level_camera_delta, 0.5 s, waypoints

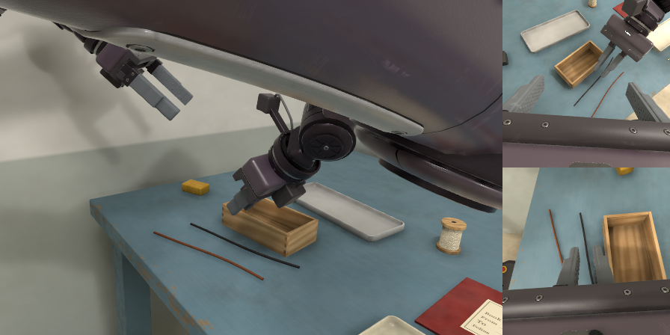R -2 269 602, -49 73 47, 70 0 72, 18. L -109 124 650, 75 67 -2, -3 0 -100, 110. Camera 345, 2 33 94, 100 -5 0

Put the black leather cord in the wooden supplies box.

R502563498500500500500 L500500501
